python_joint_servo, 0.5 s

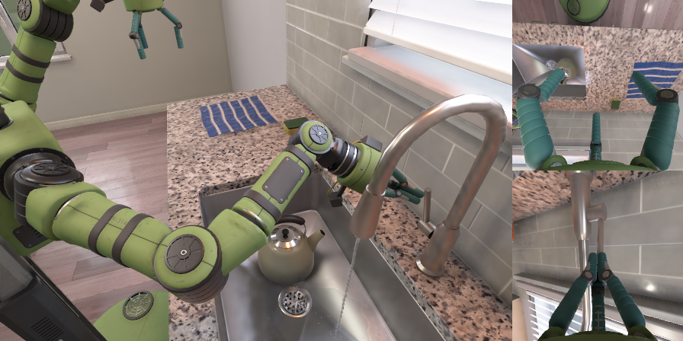R joints 64 74 -50 86 -152 74 -146, 559 -652 386, 51 -72 -48, 57 70 -44, 2. L joints 143 -11 -107 38 144 -115 53, 409 -53 601, 0 0 -100, 0 100 0, 102. Torso joints 705. Camera 87 -741 768, 53 60 -61, 71 -70 -7
right.servo_j([1.112, 1.294, -0.870, 1.492, -2.661, 1.291, -2.552])
right.gripper.move(0.002)
left.servo_j([2.500, -0.185, -1.867, 0.663, 2.517, -2.009, 0.929])
left.gripper.move(0.102)
torso.move(0.705)

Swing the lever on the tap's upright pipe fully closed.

right.servo_j([1.115, 1.287, -0.869, 1.479, -2.668, 1.283, -2.557])
right.gripper.move(0.000)
left.servo_j([2.499, -0.187, -1.867, 0.659, 2.517, -2.011, 0.928])
